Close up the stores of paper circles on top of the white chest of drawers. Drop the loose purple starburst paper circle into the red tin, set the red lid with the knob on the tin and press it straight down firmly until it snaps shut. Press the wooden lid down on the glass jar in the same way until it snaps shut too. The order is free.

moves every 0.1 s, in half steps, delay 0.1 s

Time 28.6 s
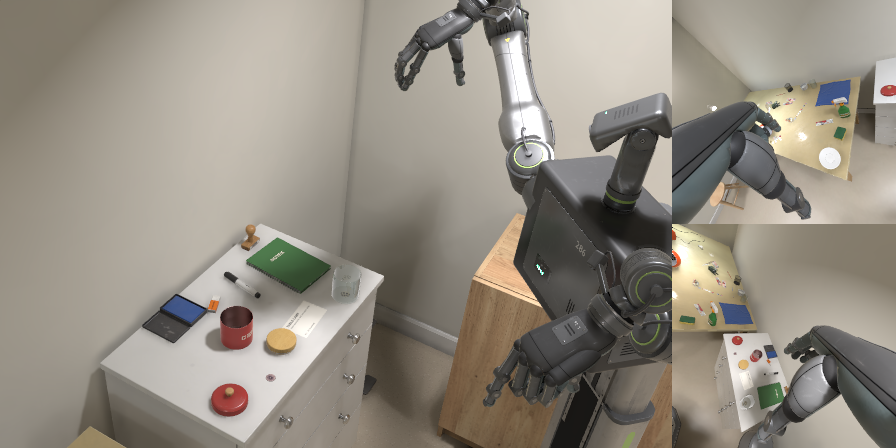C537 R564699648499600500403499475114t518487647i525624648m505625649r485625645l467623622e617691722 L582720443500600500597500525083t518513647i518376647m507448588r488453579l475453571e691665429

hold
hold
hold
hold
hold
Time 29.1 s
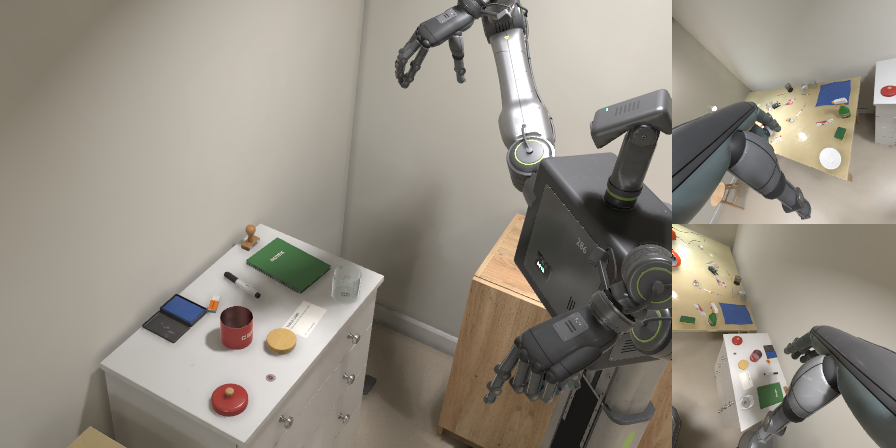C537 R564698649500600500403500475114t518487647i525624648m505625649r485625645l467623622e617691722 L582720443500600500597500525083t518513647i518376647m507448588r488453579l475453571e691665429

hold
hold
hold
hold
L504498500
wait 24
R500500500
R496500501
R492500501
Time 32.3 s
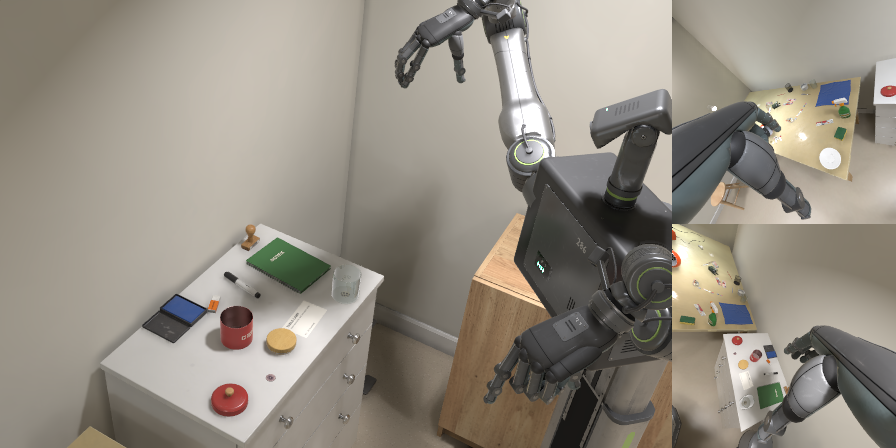C537 R564698649500600500403500475114t518487647i525624648m505625649r485625645l467623622e617691722 L582719443500600500597500525083t518513647i518376647m507448588r488453579l475453571e691665429

R486502503
R482504503499500503500
R477506503
R471506503
R467508504500502500500
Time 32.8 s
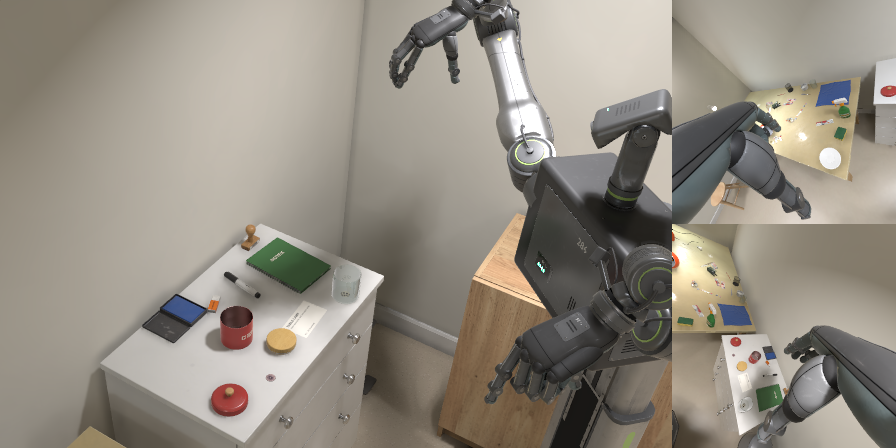C537 R560699649499600499403499475114t518487647i525624648m505625649r485625645l467623622e610694722 L582719443500600500597500525083t518513647i518376647m507448588r488453579l475453571e691665429

R467508503499502503500
R465510503
R456512502
R448516504499502503500
R445520502e454528499
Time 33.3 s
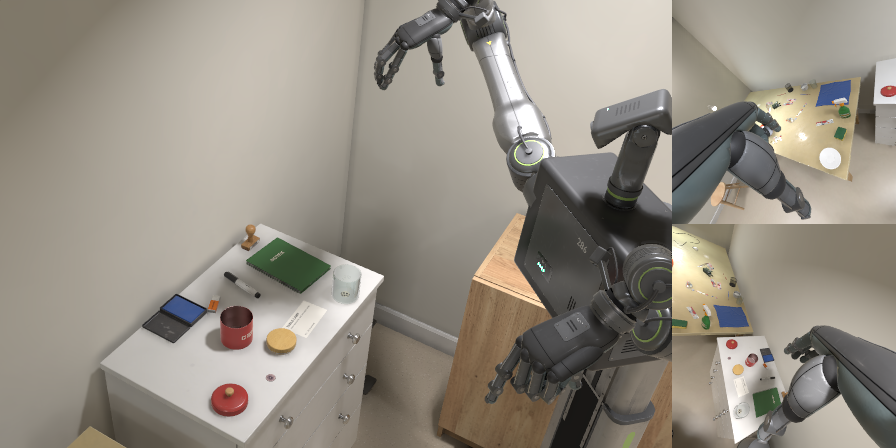C537 R550702650498600499403498476114t518487647i525624648m505625649r485625645l467623622e602698722 L582719443500600500597500525083t518513647i518376647m507448588r488453579l475453571e692665429

R445520502497504503500e447532497
R442522501496504501500e440538496
R440526500496504501500e439542494
R437532499496504501500e437546493
R433536499497504503500
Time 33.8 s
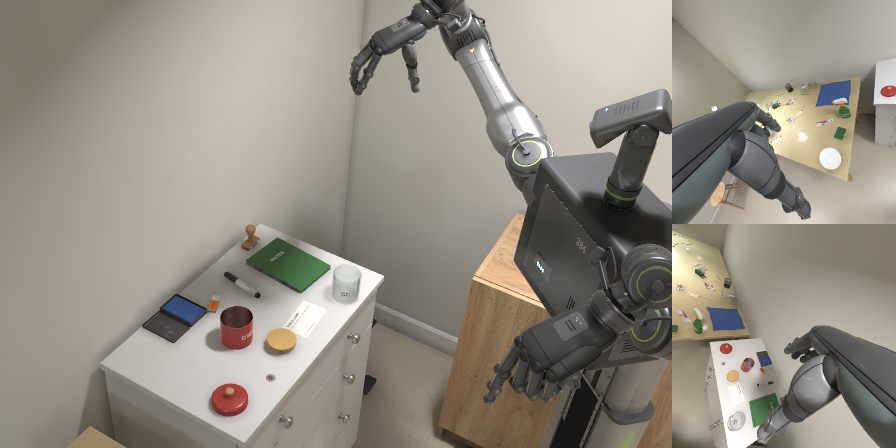C537 R536707650497600496402496479114t518487647i525624648m505625649r485625645l467623622e590705722 L582719443500600500597500525083t518513647i518376647m507448588r488453579l475453571e692665429

R431540499496506501500
R430542498496506501500
R429546496496506501500
R429552494494508502500
R429556494494508502500
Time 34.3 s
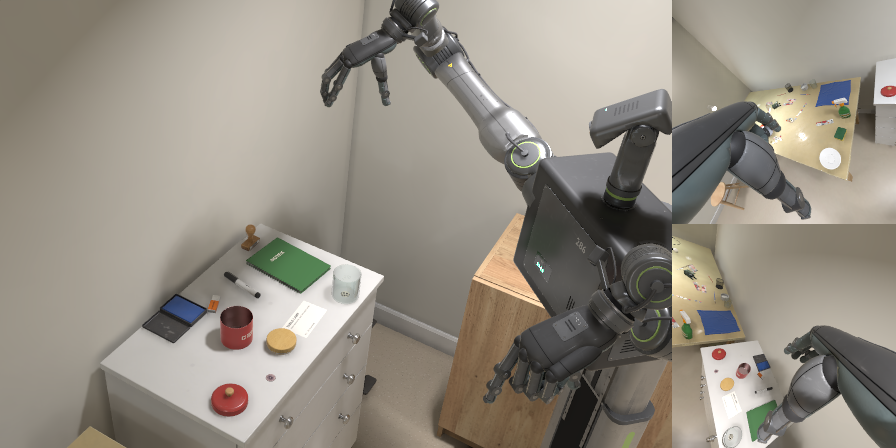C537 R520717649496600493402495483114t518487647i525624648m505625649r485625645l467623622e575719718 L582719443500600500597500525083t518513647i518376647m507448588r488453579l475453571e692665429

R431562493494510500500
R430566491496510500500
R431572489496510500500
R432578486495510498500
R434582485495512498500
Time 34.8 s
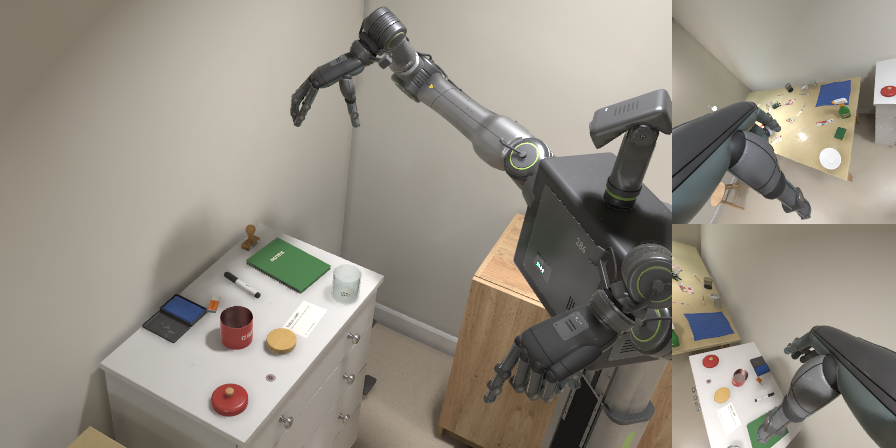C537 R503732647497599488401496490114t518487647i525624648m505625649r485625645l467623622e563736713 L582719443500600500597500525083t518513647i518376647m507448588r488453579l475453571e692665429

R438586486495514498500
R442590484495514498500
R448594482494514496500
R451598481494514496500
R455602479496516495500
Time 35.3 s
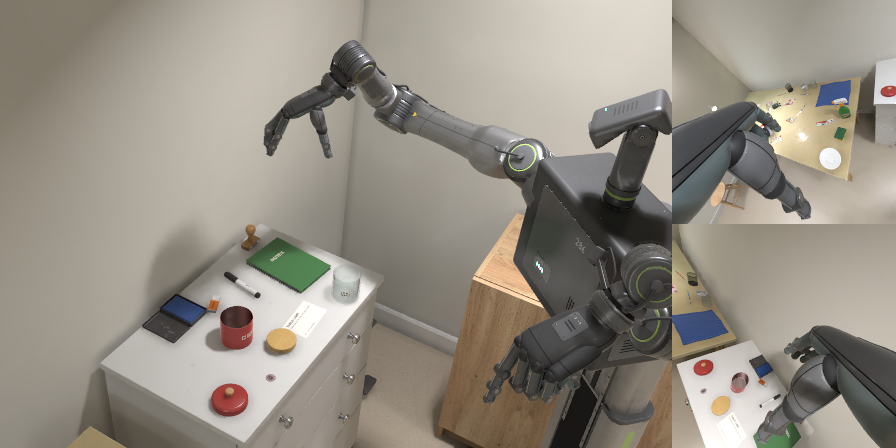C537 R489752644499599484400499501114t518487647i525624648m505625649r485625645l467623622e554757704 L582719443500600500597500525083t518513647i518376647m507448588r488453579l475453571e692665429

R459604478496516495500
R464606475495518493500
R468608474497518493500
R474610474497518493500
R478610472497518493500
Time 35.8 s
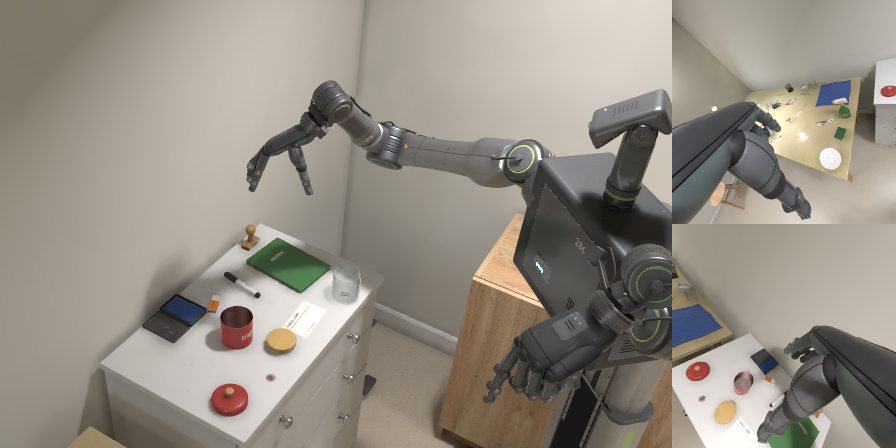C537 R480776639502598480401505514114t518487647i525624648m505625649r485625645l467623622e551779691 L582719443500600500597500525083t518513647i518376647m507448588r488453579l475453571e692665429

R484610472497518493500
R489608472500518494500
R495608472500518494500
R499606470502518493500
R501604470502518493500
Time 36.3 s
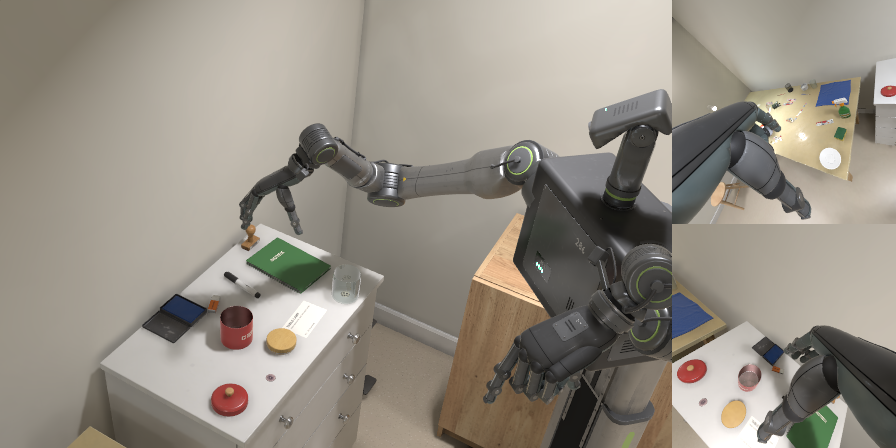C537 R476801632505597478404511527114t518487647i525624648m505625649r485625645l467623622e554800677 L582719443500600500597500525083t518513647i518376647m507448588r488453579l475453571e692665429

R503600471502518493500
R506596472502518495500
R509592473503518497500
R511588474505518496500
R511582474506518498500
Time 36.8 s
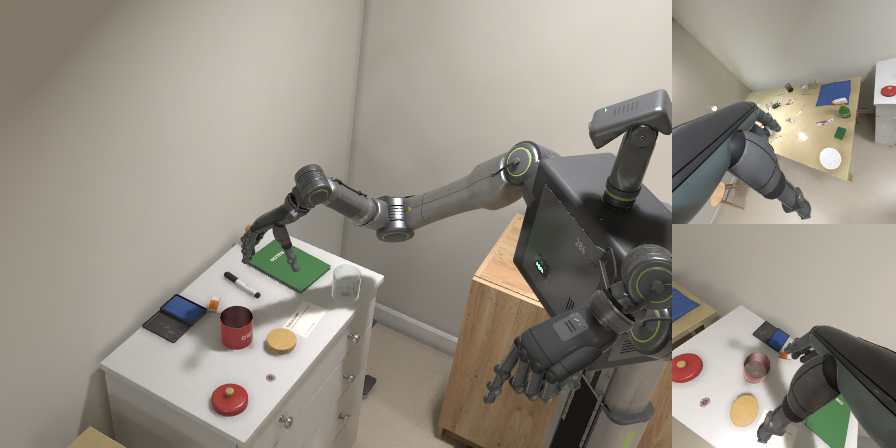C537 R477824626507597478410515541114t518487647i525624648m505625649r485625645l467623622e560816662 L582719442500600500597500525083t518513647i518376647m507448588r488453579l475453571e692665429

R510578477507518497500
R511572478508518499500
R510566481509518501500
R510560483510516503500
R511554485510514503500
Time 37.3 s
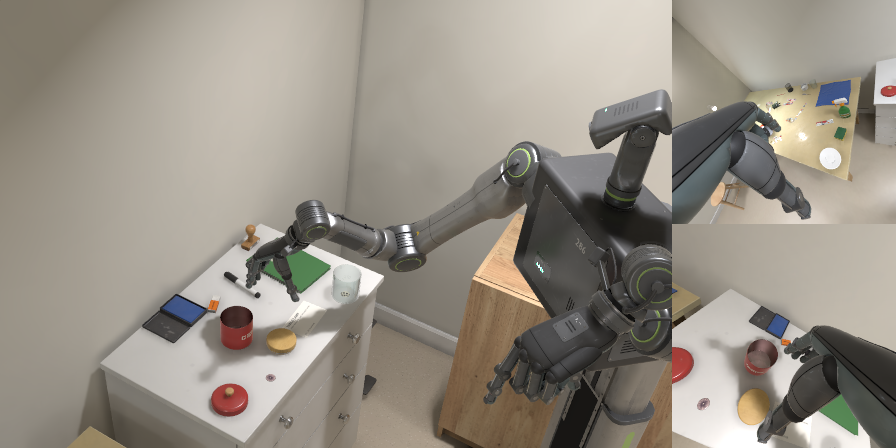C537 R479841621505598483417514554114t518487647i525624648m505625649r485625645l467623622e567826648 L582719442500600500597500525083t518513647i518376647m507448588r488453579l475453571e692665429

R511548485510512503500
R512544487510512503500
R511538489512510502500
R511534489510510503500
R512528491510508503500
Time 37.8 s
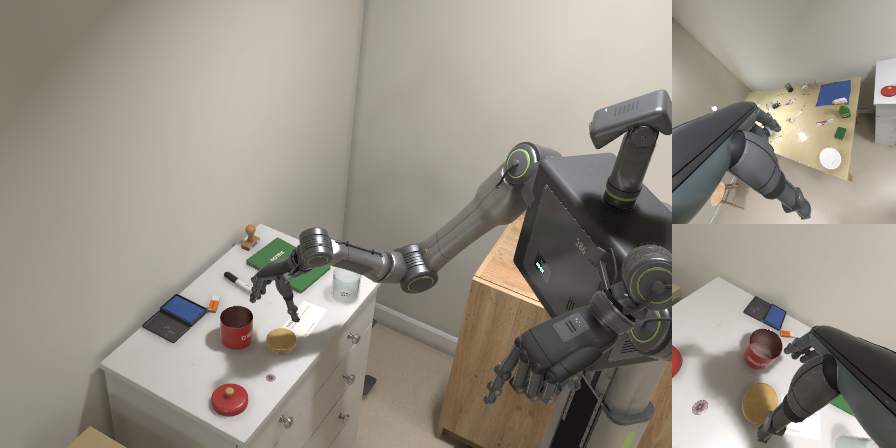C537 R481851618502600491422508562114t518487647i525624648m505625649r485625645l467623622e573832637 L582719442500600500597500525083t518513647i518376647m507448588r488453579l475453571e692665429

R512526491509508501500
R510522494509506501500
R509518494507504502500
R509516494505504502500
R509514494505504502500
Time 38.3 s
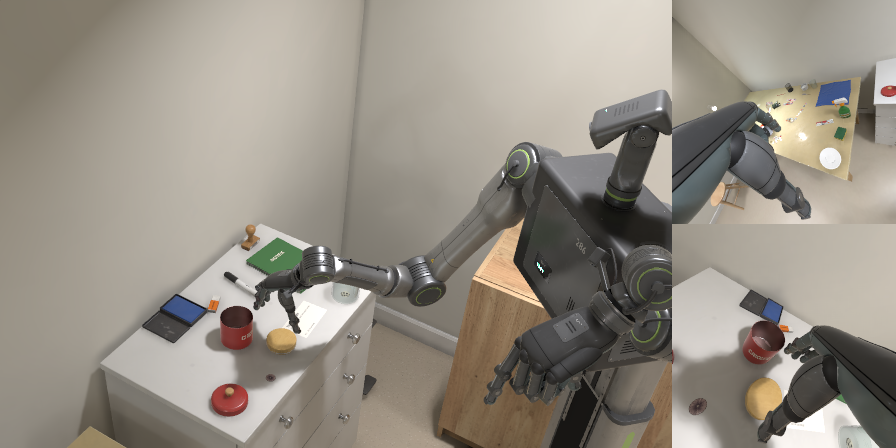C537 R482857616501600497425503566114t518487647i525624648m505625649r485625645l467623622e577834630 L582720442500600500597500525083t518513647i518376647m507448588r488453579l475453571e692665429

R507510497
R506506498504502500500
R504504499
hold
hold
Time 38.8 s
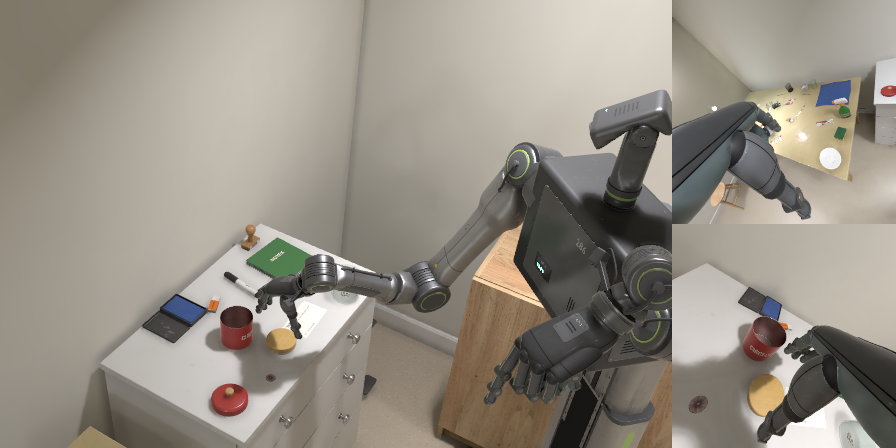C537 R483859615500600500426500568114t518487647i525624648m505625649r485625645l467623622e578835627 L582720442500600500597500525083t518513647i518376647m507448588r488453579l475453571e692665429

hold
hold
hold
R504498505
hold
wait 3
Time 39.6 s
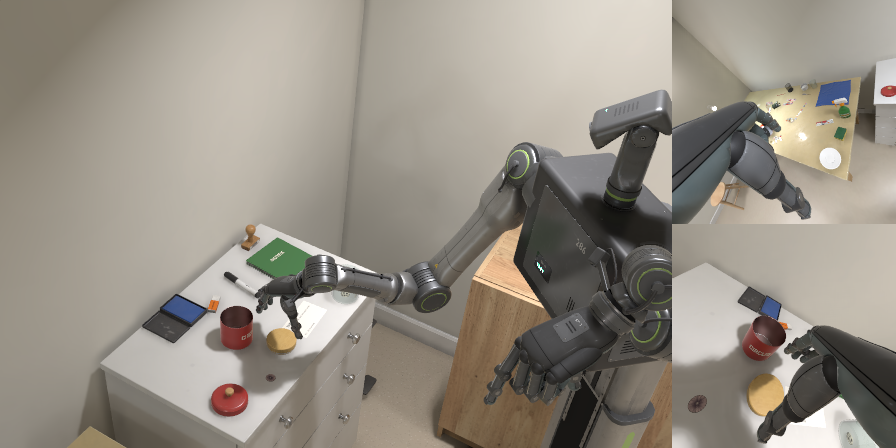C537 R484859615500600500426500568114t518487647i525624648m505625649r485625645l467623622e579835627 L582720442500600500597500525083t518513647i518376647m507448588r488453579l475453571e692665429

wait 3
R501516502
R501532502
R503542503
R501536504
R503522503
hold
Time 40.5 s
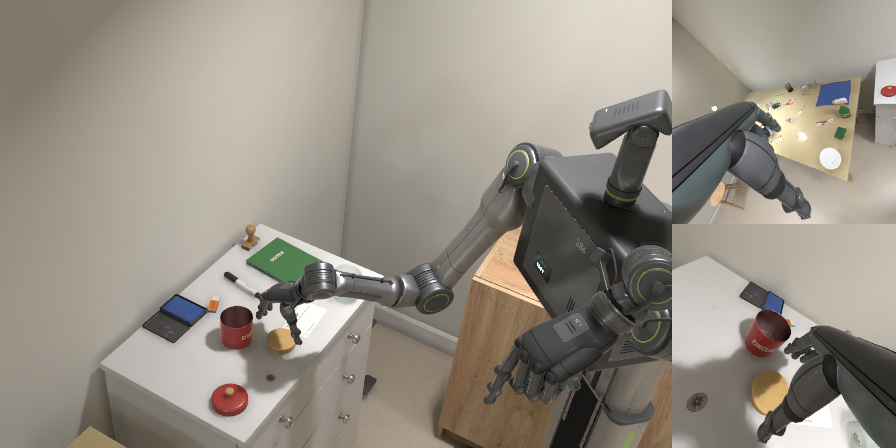C537 R484866616501600500426500568114t518487647i525624648m505625649r485625645l467623622e581837627 L582720442500600500597500525083t518513647i518376647m507448588r488453579l475453571e692665429

hold
hold
hold
R501500502
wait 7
R503508501t500502501i500498501m500498500r500498500l500499501
R504518500t500505501i500495501m500495500r500495500l500496502
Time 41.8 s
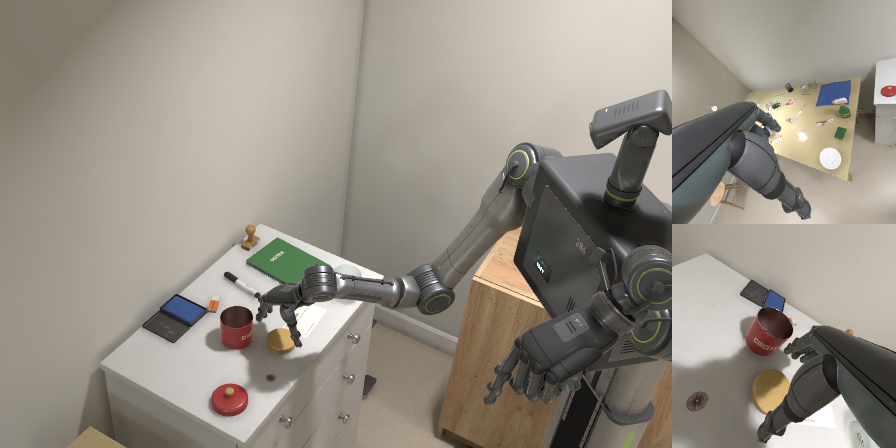C537 R484867616500600500426500568114t518488647i525624649m505624649r485625645l467623623e581837627 L582720442500600500597500525083t518513647i518376647m507448588r488453579l475453571e692665429

R507530502t500508501i500492501m500492500r500492500l500494503
R505534502t500507500i500491500m500490500r500490500l500493504
R505534502t500505500i500495500m500495500r500495500
R503532503t500504500i500497500m500495500r500495500l501495502
R503526503t500502500i500501500m500499500r500496500l500498501
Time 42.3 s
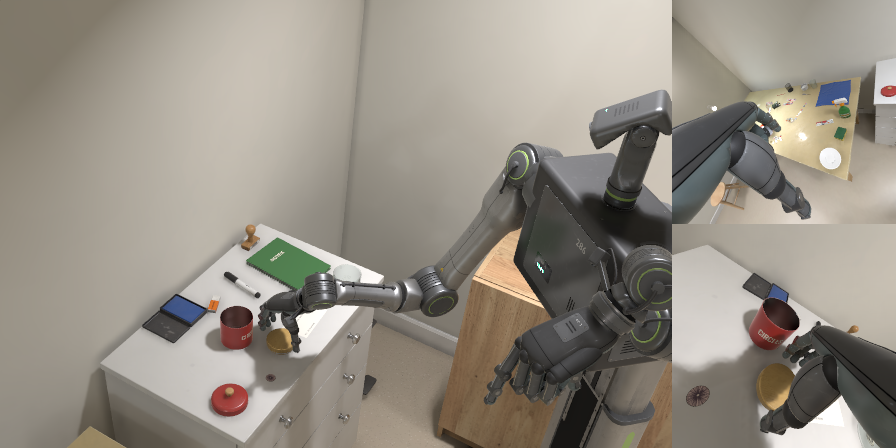C537 R485874615501600500426501568098t518497648i525613650m505614649r485614645l467612628e584838626 L582720442500600500597500525083t518513647i518376647m507448588r488453579l475453571e692665429

R503520501t500512501i500495500m500496500
R503512501t500501500i500500499m500499500r500499500
Rt500501500i500498500m500498500l500501500
Rm500499500
Ri500498500m500498500r500498500l500499501
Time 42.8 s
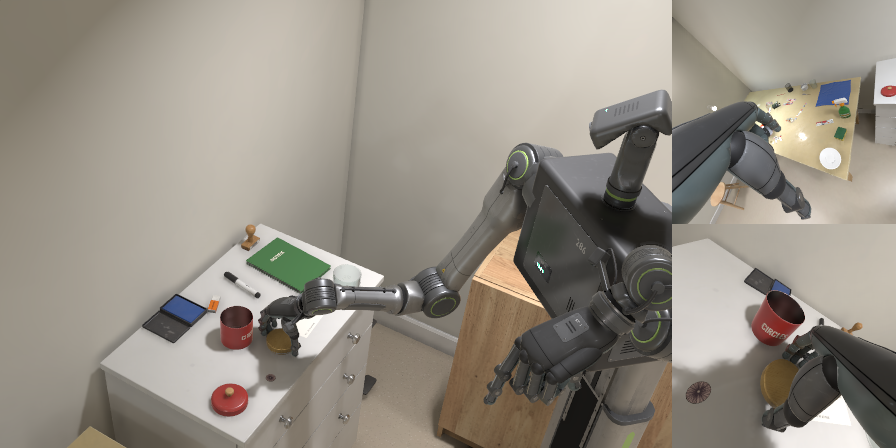C537 R485877615500600500426500568091t518502648i525611649m505611649r485611645l467612628e585838626 L582720442500600500597500525083t518513647i518376647m507448588r488453579l475453571e692665429

Rt500504500i500496500m500495500r500495500l500498501
Ri500496500m500495500l500497501
Ri500495500m500495500r500495500l500495502
Rt500504500i500496500m500495500r500495500
Ri500496500m500495500r500495500l500494501
Rt500504500i500495500m500495500r500495500
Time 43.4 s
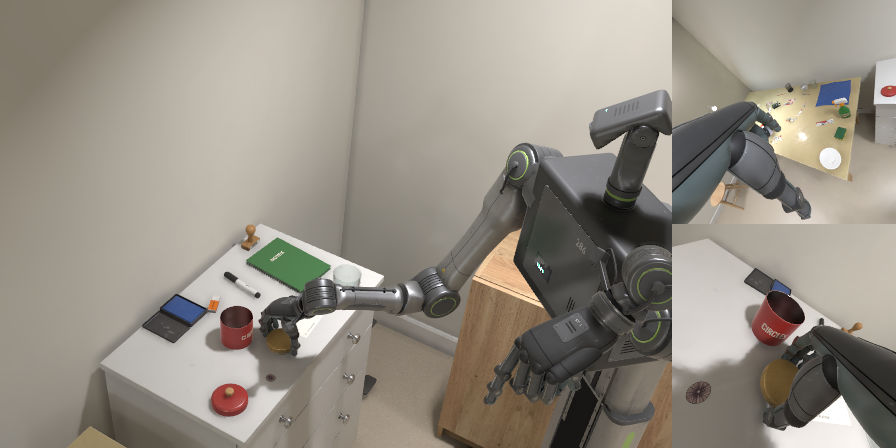C537 R485877615500600500426500568079t518507648i525604649m505603649r485603645l467606630e585838626 L582720442500600500597500525083t518513647i518376647m507448588r488453579l475453571e692665429

Rt500504500m500495500r500495500l500497500
Rt500499500i500495500m500501500r500495500l500496500
Ri501500500m500501500r500495500
Rt500516499i500493499m500496499r500498500
Rt501534496i500485499m500490499
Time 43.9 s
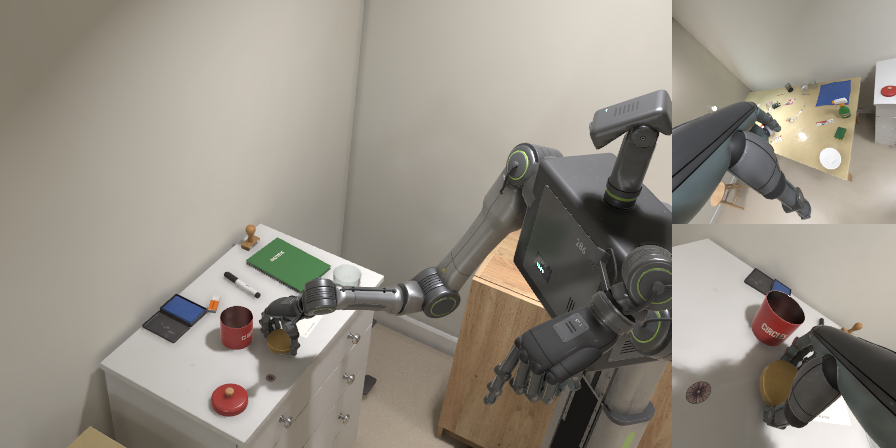C537 R485877615500600500426500568077t518506648i525600649m505602649r485596645l467599630e585838626 L582720442500600500597500525083t518513647i518376647m507448588r488453579l475453571e692665429

Rt503545491i499478497m500487498
Rt503542492i499477497m500486498
Rt503543491i499473496m500482497r500497500l500497500
Rm501482497r500496500
Rr500494499
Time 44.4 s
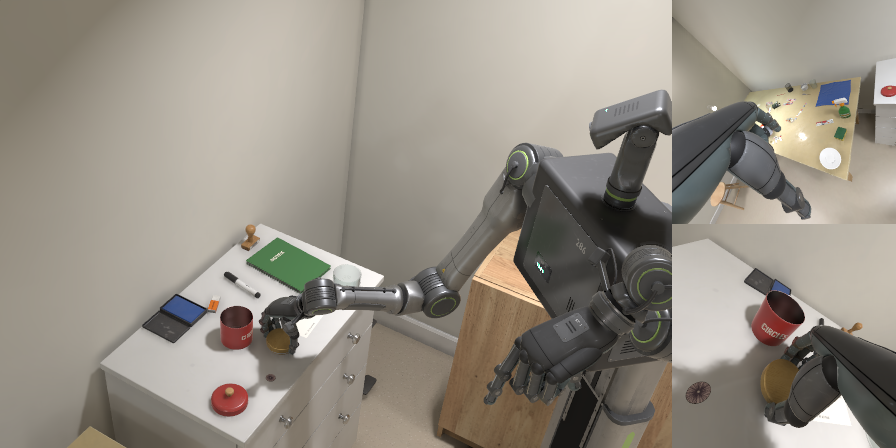C537 R485877615500600500426500568071t519512648i525600649m504601649r485594645l467596630e585838626 L582720442500600500597500525083t518513647i518376647m507448588r488453579l475453571e692665429

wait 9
Rt501544490r501496500
hold
R504490505
R509472512500498500500
R514448520500494500500
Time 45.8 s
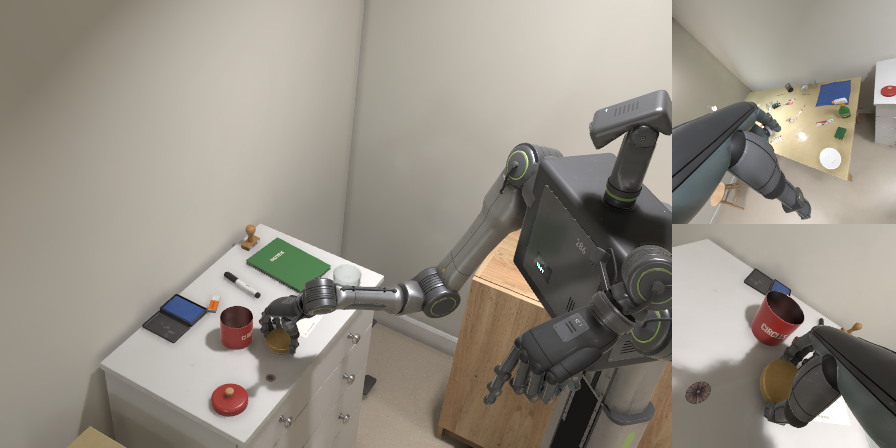C537 R485875616500600500426500567071t519511648i526599649m505601649r485593645l467596630e585838627 L582720442500600500597500525083t518513647i518376647m507448588r488453579l475453571e692665429

R521424526500492500500
R528408532500490500500
R536400542500488500500
R546408555500486500500
R560428569500486500500
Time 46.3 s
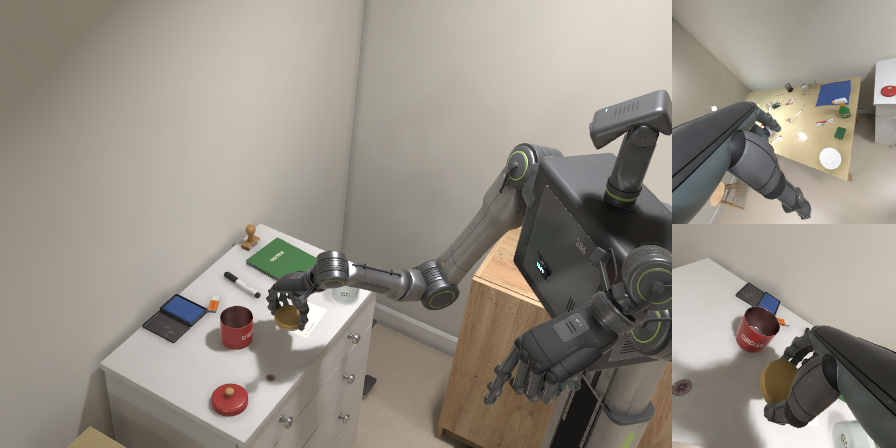C537 R491856623499600500421499561071t519511648i526599649m505601649r485593645l467596630e586838637 L582720442500600500597500525083t518513647i518376647m507448588r488453579l475453571e692665429

R571454582499488498500
R578480589499490498500
R581496595499490498500
R581504595499490498500
R581504595499490498500
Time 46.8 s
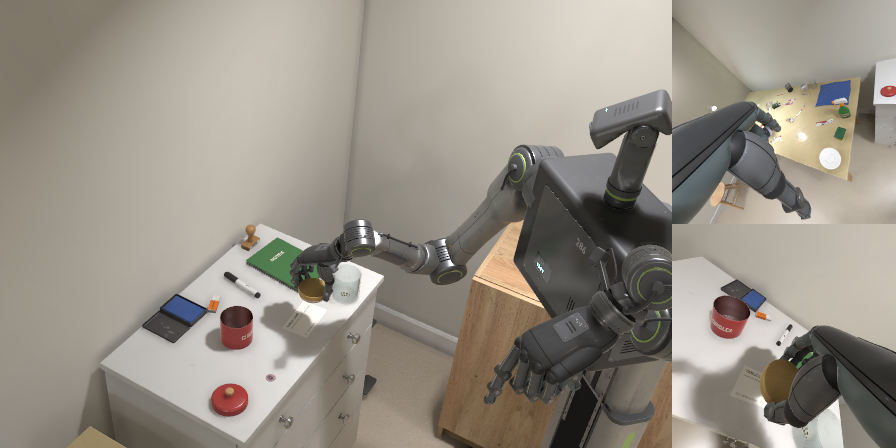C537 R508851642500600500416499554071t519511648i526599649m505601649r485593645l467596630e598837663 L582719442500600500597500525083t518513647i518376647m507448588r488453579l475453571e692665429

R581504595499490498500
R579504591500490500500
R574504583500492500500
R565502571500494500500
R550502555499494498500t500544490i498474496r501495499
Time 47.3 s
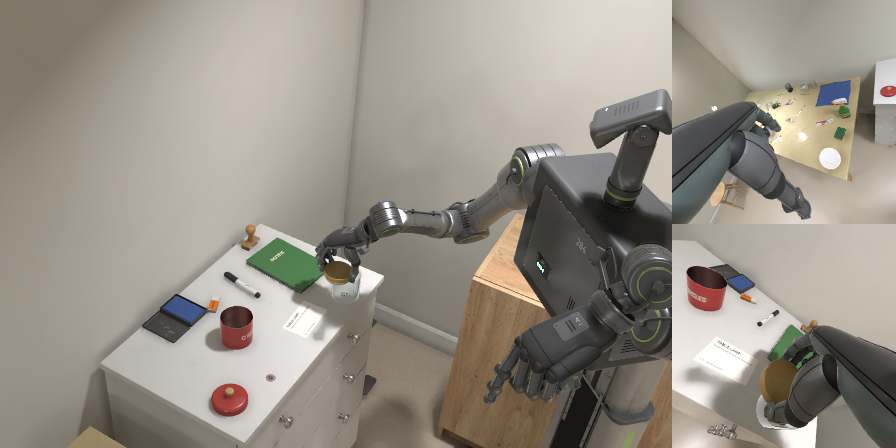C537 R524852661500600500412499548071t519511648i526599649m505601649r485593645l467596630e617825693 L582719443500600500597500525083t518513647i518376647m507448588r488453579l475453571e692665429

R534500538
R519500520
hold
hold
hold
